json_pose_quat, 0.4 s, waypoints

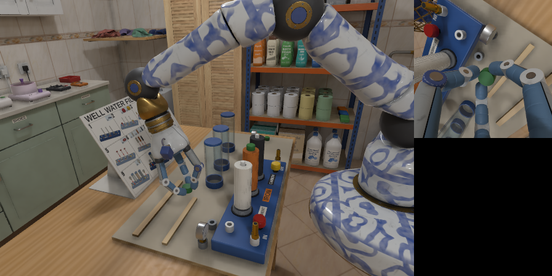R 505 159 954, -37 1 -93, 93 1 -37, 19, tips 0 -14 145, 18 7 146, -18 8 146. Base. Camera 259 619 1308, 35 -84 -41, -93 -37 -4
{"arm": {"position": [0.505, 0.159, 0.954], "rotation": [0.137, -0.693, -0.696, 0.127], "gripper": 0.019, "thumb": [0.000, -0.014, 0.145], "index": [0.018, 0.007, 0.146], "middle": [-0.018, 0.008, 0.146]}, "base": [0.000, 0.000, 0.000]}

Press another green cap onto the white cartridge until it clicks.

{"arm": {"position": [0.433, 0.109, 1.018], "rotation": [0.138, -0.692, -0.696, 0.133], "gripper": 0.004, "thumb": [0.000, -0.013, 0.145], "index": [0.010, 0.005, 0.144], "middle": [-0.011, 0.006, 0.144]}}
